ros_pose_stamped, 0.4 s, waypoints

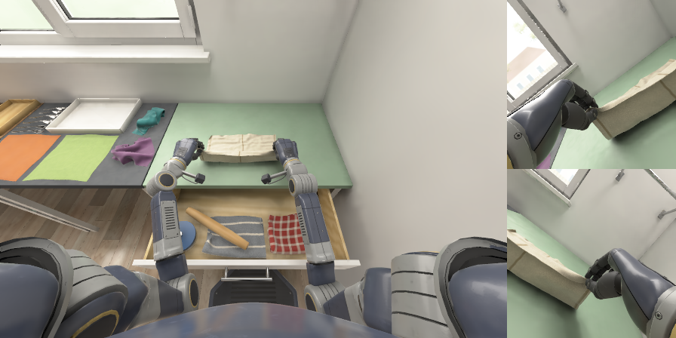R 575 -94 901, 63 11 -76, 75 13 64, 0, tips 15 45 122, 21 57 126, 4 56 125, -12 49 121, -28 53 109. L 575 220 902, 63 -12 -77, -76 13 -64, 0, tips 16 -45 122, 22 -57 126, 4 -55 124, -12 -56 121, -27 -53 110. Base. Head 0 54. Camera 105 0 1426, 58 0 -81, 0 -100 0
right_pose: {position: {x: 0.5745, y: -0.0940, z: 0.9009}, orientation: {x: 0.606, y: 0.718, z: 0.264, w: 0.219}}
right_gripper: {position: 0.0000}
right_thumb: {thumb_x: 0.0151, thumb_y: 0.0446, thumb_z: 0.1220}
right_index: {index_x: 0.0208, index_y: 0.0568, index_z: 0.1257}
right_middle: {middle_x: 0.0038, middle_y: 0.0558, middle_z: 0.1246}
right_ring: {ring_x: -0.0119, ring_y: 0.0486, ring_z: 0.1211}
right_little: {little_x: -0.0279, little_y: 0.0527, little_z: 0.1093}
left_pose: {position: {x: 0.5753, y: 0.2200, z: 0.9017}, orientation: {x: -0.603, y: 0.721, z: -0.264, w: 0.217}}
left_gripper: {position: 0.0000}
left_thumb: {thumb_x: 0.0160, thumb_y: -0.0455, thumb_z: 0.1215}
left_index: {index_x: 0.0217, index_y: -0.0569, index_z: 0.1256}
left_middle: {middle_x: 0.0040, middle_y: -0.0550, middle_z: 0.1242}
left_ring: {ring_x: -0.0125, ring_y: -0.0557, ring_z: 0.1208}
left_little: {little_x: -0.0273, little_y: -0.0532, little_z: 0.1095}
base: {forward: 0.0000, left: 0.0000, turn_left: 0.000}
head: {pan: 0.000, tilt: 0.948}

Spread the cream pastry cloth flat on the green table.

right_pose: {position: {x: 0.5473, y: -0.0942, z: 0.8750}, orientation: {x: 0.609, y: 0.722, z: 0.252, w: 0.213}}
right_thumb: {thumb_x: 0.0166, thumb_y: 0.0565, thumb_z: 0.1171}
right_index: {index_x: 0.0202, index_y: 0.0451, index_z: 0.1217}
right_middle: {middle_x: 0.0042, middle_y: 0.0530, middle_z: 0.1237}
right_ring: {ring_x: -0.0119, ring_y: 0.0494, ring_z: 0.1211}
right_little: {little_x: -0.0278, little_y: 0.0531, little_z: 0.1094}
left_pose: {position: {x: 0.5482, y: 0.2194, z: 0.8758}, orientation: {x: -0.606, y: 0.724, z: -0.256, w: 0.208}}
left_thumb: {thumb_x: 0.0171, thumb_y: -0.0549, thumb_z: 0.1174}
left_index: {index_x: 0.0205, index_y: -0.0465, index_z: 0.1218}
left_middle: {middle_x: 0.0042, middle_y: -0.0532, middle_z: 0.1231}
left_ring: {ring_x: -0.0125, ring_y: -0.0555, ring_z: 0.1207}
left_little: {little_x: -0.0272, little_y: -0.0532, little_z: 0.1095}
base: {forward: -0.0001, left: 0.0000, turn_left: 0.000}
